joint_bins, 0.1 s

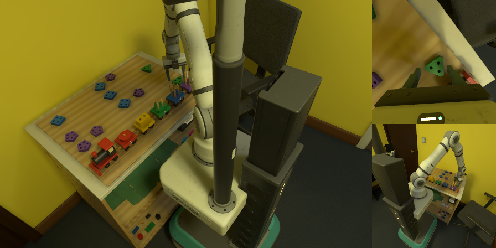R joints 33 38 107 0 36 6, 495 -285 807, 0 0 -100, -63 -77 0, 68. Torso joints 444. Base. Camera -268 459 1620, 47 -48 -74, -77 -63 -9

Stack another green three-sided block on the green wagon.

128 130 129 128 125 128 158 128 128 128 128
